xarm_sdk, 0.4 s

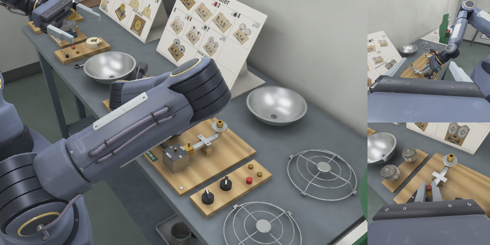R 478 106 67, 58 49 -66, 65 -76 0, 15. L 367 237 296, 48 -84 -26, -87 -48 -7, 110. Base. Camera 38 -691 765, 44 62 -65, 81 -58 -1
right.set_servo_cartesian([477.8, 106.3, 67.3, 179.9, -48.9, 40.3])
right.set_gripper_position(113)
left.set_servo_cartesian([366.9, 237.3, 296.0, -165.7, -74.6, -74.8])
left.set_gripper_position(850)
base.move(0.0, 0.0, 0.0)

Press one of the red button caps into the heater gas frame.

right.set_servo_cartesian([477.4, 106.8, 68.5, 179.9, -48.9, 39.8])
right.set_gripper_position(198)
left.set_servo_cartesian([366.9, 237.4, 295.8, -165.5, -74.5, -75.0])
base.move(0.1, -0.1, 0.0)
